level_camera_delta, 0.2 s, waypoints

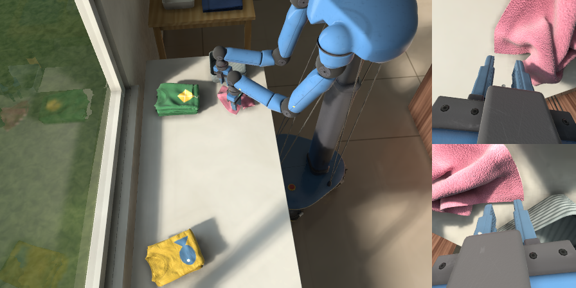R -22 1608 1520, 10 99 3, -85 8 51, 30. L 34 1609 1347, 4 100 6, 57 -7 82, 30. Base. Camera 1676, -4 83 56, 100 5 0

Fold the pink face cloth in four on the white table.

R500516500500499502500 L500516500 B500500500
